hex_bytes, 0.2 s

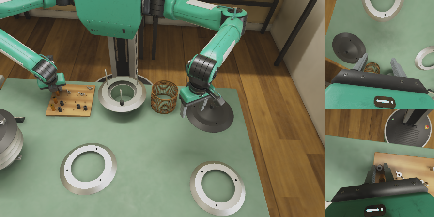R -449 915 808, -11 93 36, 95 -1 32, 25. L 162 703 548, 1 100 0, -89 1 -45, 70. Camera 945, 6 79 62, 100 -8 0

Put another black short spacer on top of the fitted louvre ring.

8018008008067F6802FFF8008008008008008005E1
